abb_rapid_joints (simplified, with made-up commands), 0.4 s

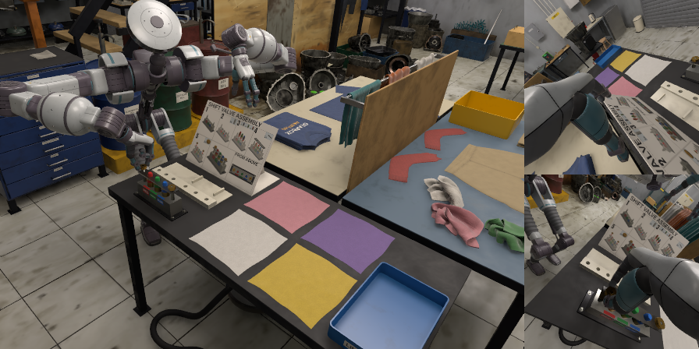R joints 141 63 -103 105 131 -75 -71, 642 -258 145, 0 0 -100, -28 96 0, 10, tips 22 37 153, 24 79 155, 9 55 79. L joints 138 57 -68 124 79 -98 64, 637 193 344, 0 0 -100, -100 0 0, 119, tips 22 14 152, 30 -130 154, 6 -130 154. Torso joints 285. Base. Camera 1962 -606 941, -69 48 -53, 54 84 5
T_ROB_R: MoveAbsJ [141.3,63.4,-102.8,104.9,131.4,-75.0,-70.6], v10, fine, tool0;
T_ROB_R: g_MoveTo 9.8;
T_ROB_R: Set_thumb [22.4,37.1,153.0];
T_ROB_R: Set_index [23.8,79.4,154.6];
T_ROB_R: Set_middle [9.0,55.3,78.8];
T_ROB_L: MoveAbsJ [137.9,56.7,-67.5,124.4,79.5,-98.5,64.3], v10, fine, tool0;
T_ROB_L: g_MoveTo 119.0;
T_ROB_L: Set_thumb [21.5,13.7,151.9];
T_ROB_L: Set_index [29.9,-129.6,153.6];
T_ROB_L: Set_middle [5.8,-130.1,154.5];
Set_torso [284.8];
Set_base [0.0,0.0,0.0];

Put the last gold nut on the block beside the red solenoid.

T_ROB_R: MoveAbsJ [140.9,63.5,-102.8,104.9,131.1,-74.8,-70.8], v20, fine, tool0;
T_ROB_R: g_MoveTo 0.0;
T_ROB_R: Set_thumb [23.6,41.1,152.0];
T_ROB_R: Set_index [23.8,74.4,153.6];
T_ROB_R: Set_middle [9.0,54.6,78.9];
Set_base [0.1,0.1,0.0];
